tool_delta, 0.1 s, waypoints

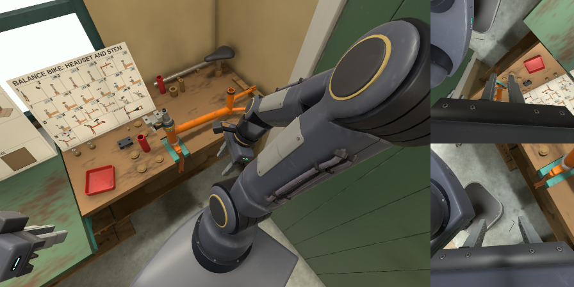R 27 578 306, -40 91 -14, -20 6 98, 60. L -306 417 70, 11 94 32, -94 0 33, 20. Base. Camera 1512, 0 84 55, 100 0 0

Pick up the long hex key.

R500497499500501500500 L502498498500500499500 B425578499
